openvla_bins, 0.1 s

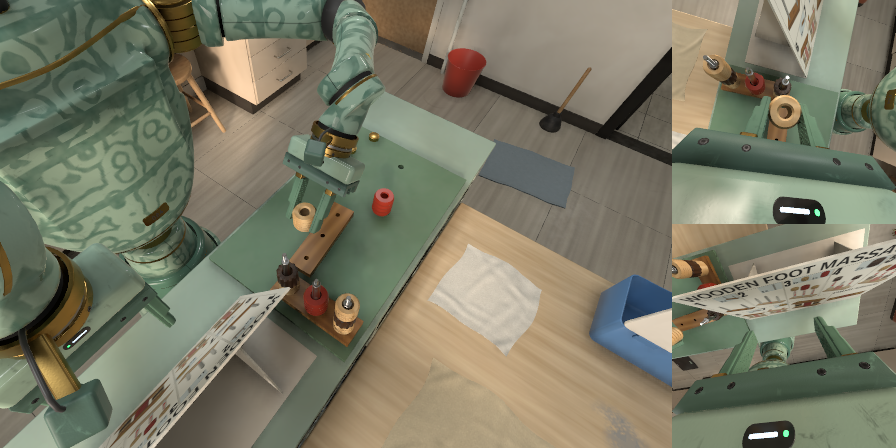R -206 126 339, -4 55 84, -58 67 -47, 80. L -51 -10 566, -35 83 44, -82 -49 28, 37. Base. Camera 1552, 4 -55 -84

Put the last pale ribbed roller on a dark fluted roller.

128 128 128 128 128 128 185 126 131 126 128 128 128 63 128 128 128
